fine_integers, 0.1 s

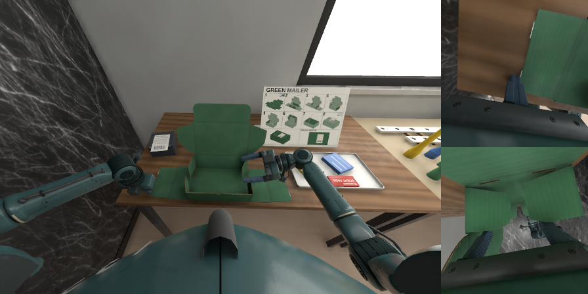R 463 -100 86, 4 94 -34, -100 3 -5, 94. L 408 298 14, 18 5 -98, -4 -100 -6, 0. Base. Head 0 45. Camera 108 1 564, 71 0 -71, 0 -100 0
46256,-9974,8613,-14534,14390,9643,9358,40811,29819,1407,-30767,740,-2703,0,0,0,0,-5,7871

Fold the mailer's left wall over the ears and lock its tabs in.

45959,-10183,6694,-14614,14897,9786,9438,40961,29194,2869,-30987,719,-2730,24,7,-4,0,14,7862
